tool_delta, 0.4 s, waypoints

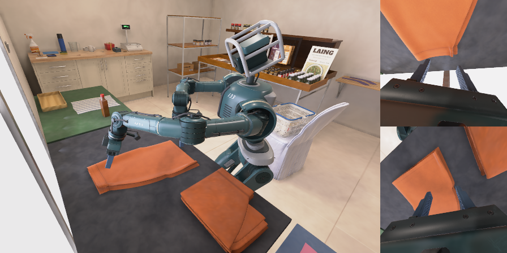R -26 501 719, 0 100 0, 34 0 -94, 58. L -324 547 615, -36 93 -10, 26 -1 -97, 64. Base. Camera 1487, 2 51 86, 100 -5 0

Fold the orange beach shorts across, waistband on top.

R496499495500500500500 L499496497500500501499 B500500500
